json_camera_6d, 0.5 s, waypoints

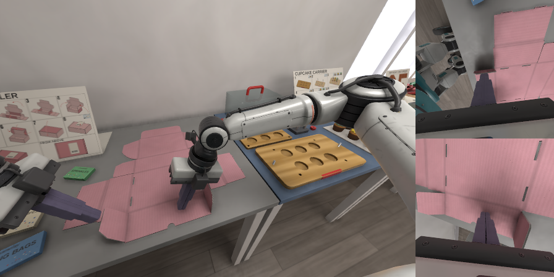R -79 200 423, -35 82 45, 88 13 46, 0. L -274 183 328, 36 67 65, -32 -57 76, 0. Base. Camera 439, 0 -80 -60
{"right": {"position": [-0.079, 0.200, 0.423], "rotation": [-0.317, -0.556, 0.768, 0.881, 0.127, 0.456], "gripper": 0.000}, "left": {"position": [-0.274, 0.183, 0.328], "rotation": [-0.876, 0.482, -0.009, -0.319, -0.565, 0.761], "gripper": 0.000}, "base": [0.000, 0.000, 0.000]}

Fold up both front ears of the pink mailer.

{"right": {"position": [-0.079, 0.211, 0.430], "rotation": [-0.316, -0.558, 0.768, 0.881, 0.127, 0.455], "gripper": 0.005}, "left": {"position": [-0.288, 0.216, 0.346], "rotation": [-0.878, 0.478, -0.014, -0.318, -0.563, 0.763], "gripper": 0.000}, "base": [0.000, 0.000, 0.000]}
